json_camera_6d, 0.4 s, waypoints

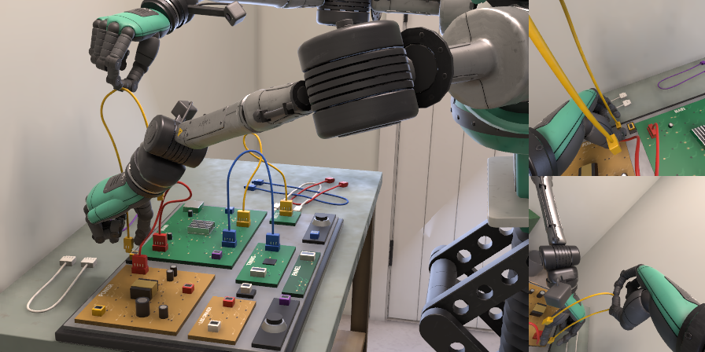R -206 -115 1052, -34 94 -5, -37 -19 -91, 0, tips 19 40 107, 22 52 109, 6 45 63, -10 43 56, -22 42 51. L -200 87 1116, 5 76 65, 98 8 -16, 12, tips 15 -28 124, 15 -65 126, 7 -43 71, -10 -40 66, -22 -39 58. Base. Camera 514, 0 -95 -32
{"right": {"position": [-0.206, -0.115, 1.052], "rotation": [0.862, 0.294, -0.413, -0.371, -0.189, -0.909], "gripper": 0.000, "thumb": [0.019, 0.040, 0.107], "index": [0.022, 0.052, 0.109], "middle": [0.006, 0.045, 0.063], "ring": [-0.010, 0.043, 0.056], "little": [-0.022, 0.042, 0.051]}, "left": {"position": [-0.200, 0.087, 1.116], "rotation": [0.177, -0.645, 0.744, 0.983, 0.079, -0.165], "gripper": 0.012, "thumb": [0.015, -0.028, 0.124], "index": [0.015, -0.065, 0.126], "middle": [0.007, -0.043, 0.071], "ring": [-0.010, -0.040, 0.066], "little": [-0.022, -0.039, 0.058]}, "base": [0.000, 0.000, 0.000]}

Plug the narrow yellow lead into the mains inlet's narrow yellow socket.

{"right": {"position": [-0.205, -0.115, 1.052], "rotation": [0.862, 0.294, -0.413, -0.371, -0.189, -0.909], "gripper": 0.000, "thumb": [0.018, 0.047, 0.102], "index": [0.021, 0.044, 0.103], "middle": [0.006, 0.044, 0.063], "ring": [-0.010, 0.043, 0.056], "little": [-0.021, 0.041, 0.051]}, "left": {"position": [-0.201, 0.087, 1.114], "rotation": [0.176, -0.645, 0.744, 0.983, 0.079, -0.164], "gripper": 0.012, "thumb": [0.016, -0.027, 0.125], "index": [0.015, -0.065, 0.126], "middle": [0.007, -0.043, 0.073], "ring": [-0.010, -0.040, 0.066], "little": [-0.022, -0.039, 0.060]}, "base": [0.000, 0.000, 0.000]}
